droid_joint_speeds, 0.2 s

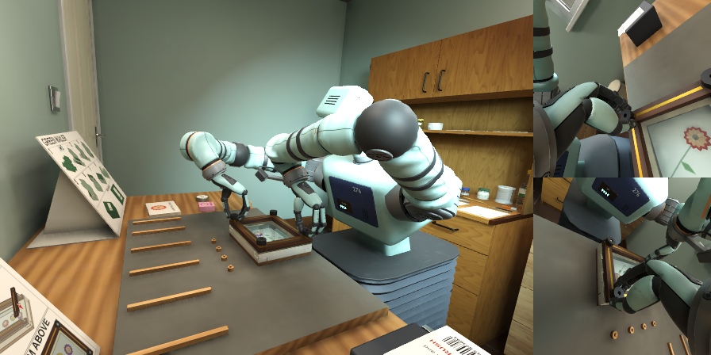R joints 112 44 -68 76 -87 117 59, 531 -41 897, 0 0 -100, -81 59 0, 15, tips 11 25 104, 20 52 105, 6 53 105. L joints 135 48 -91 116 -106 141 -31, 404 115 897, 0 0 -100, 37 -93 0, 14, tips 14 -25 104, 21 -52 106, 6 -52 105. Torso joints 86. Base. Camera 749 594 1131, -43 -88 -19, -90 43 5

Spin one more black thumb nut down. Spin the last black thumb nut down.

[-0.54, 0.52, 0.65, 0.99, -0.04, -1.45, 2.80, 1.00, 0.000, 0.000, 0.000, 0.000, 0.000, 0.000, 0.000, 0.000, 0.000, 0.48, -0.01, -0.23, 0.61, -0.43, -0.45, -1.30, 1.00, 0.000, 0.000, 0.000, 0.000, 0.000, 0.000, 0.000, 0.000, 0.000, 0.000, 0.000, 0.000, 0.00]
